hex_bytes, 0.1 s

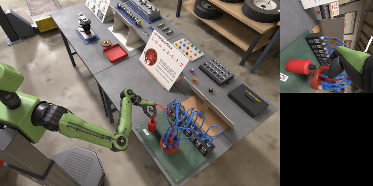R 84 1116 622, 35 69 -64, 90 -6 42, 2, tips 15 35 123, 16 60 125, 7 45 62, -10 42 56. Base. Camera 2113, 0 81 58, 100 0 0

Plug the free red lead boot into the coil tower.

80A8018097EC8057EAFFF800800800800800800800800800800800800800800800
